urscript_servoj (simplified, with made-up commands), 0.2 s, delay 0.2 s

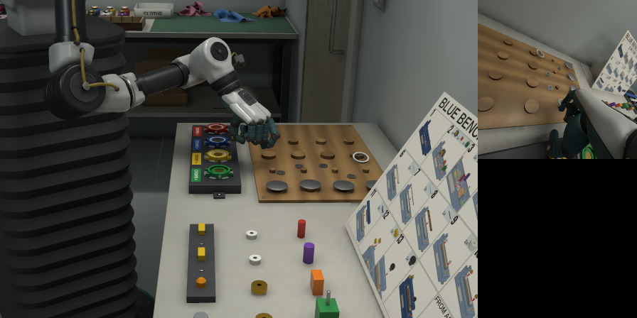R joints -20 28 118 -8 -84 74, 306 -414 40, -1 3 -100, 49 -87 -3, 24, tips 17 20 107, 17 74 108, 6 44 74, -10 41 64, -22 39 59. Torso joints 457. Base. Camera -411 -1452 551, 50 77 -39, 84 -54 2
servoj([-0.3559, 0.4837, 2.0582, -0.1425, -1.4676, 1.2910])
rq_move(192)
set_thumb([0.017, 0.020, 0.107])
set_index([0.017, 0.074, 0.108])
set_middle([0.006, 0.044, 0.074])
set_ring([-0.010, 0.041, 0.064])
set_little([-0.022, 0.039, 0.059])
set_torso([0.457])
set_base([0.000, 0.000, 0.0000])

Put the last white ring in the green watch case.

servoj([-0.1063, 0.5925, 1.7834, 0.1003, -1.2966, 1.1650])
rq_move(191)
set_index([0.017, 0.073, 0.108])
set_ring([-0.010, 0.040, 0.065])
